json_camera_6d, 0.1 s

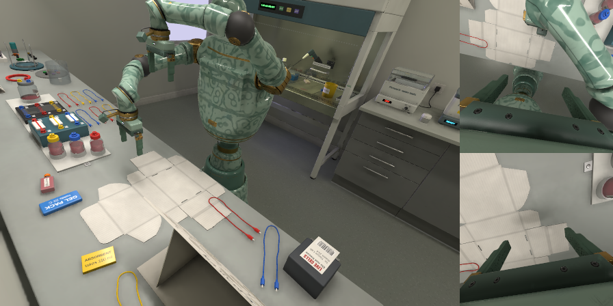R -389 -31 961, -13 82 55, -72 -46 51, 110. L -260 -302 920, -13 82 55, -73 -45 51, 110. Base. Camera 705, 13 -82 -55
{"right": {"position": [-0.389, -0.031, 0.961], "rotation": [-0.676, 0.331, -0.659, -0.725, -0.461, 0.512], "gripper": 0.110}, "left": {"position": [-0.260, -0.302, 0.920], "rotation": [-0.672, 0.337, -0.659, -0.730, -0.454, 0.511], "gripper": 0.110}, "base": [0.000, 0.000, 0.000]}

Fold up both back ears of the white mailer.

{"right": {"position": [-0.388, -0.031, 0.960], "rotation": [-0.676, 0.330, -0.659, -0.725, -0.462, 0.512], "gripper": 0.110}, "left": {"position": [-0.259, -0.302, 0.920], "rotation": [-0.672, 0.337, -0.660, -0.729, -0.455, 0.511], "gripper": 0.110}, "base": [0.002, -0.020, -0.003]}
